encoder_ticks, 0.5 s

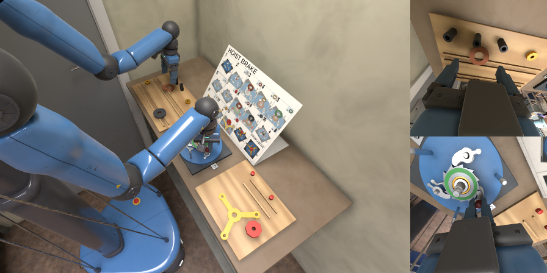R joints -16 6 95 0 -101 -42, 455 -107 60, 0 0 -100, 85 -53 0, 15. L joints 15 22 77 -3 -109 -16, 508 344 85, -19 0 -98, 1 -100 0, 87. Torso joints 803. Base. Camera 210 -524 790, 30 52 -80, 86 -51 -1
1865,2111,3134,2048,898,1573,15,2221,2294,2926,2012,804,1871,87,803,0,0,2048

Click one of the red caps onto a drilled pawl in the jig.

1867,2115,3099,2049,929,1571,7,2219,2300,2914,2011,808,1872,87,802,0,0,2048
